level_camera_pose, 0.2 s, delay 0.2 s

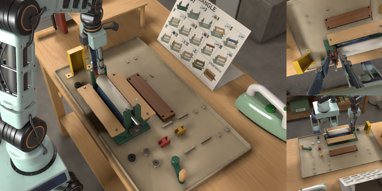R -176 924 974, 0 100 0, 56 0 -83, 38. Base. Camera 1112, 0 75 66, 100 0 0
R456731494500600500556500417038 B500500500

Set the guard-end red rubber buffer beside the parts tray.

R456734494500600499555499417038
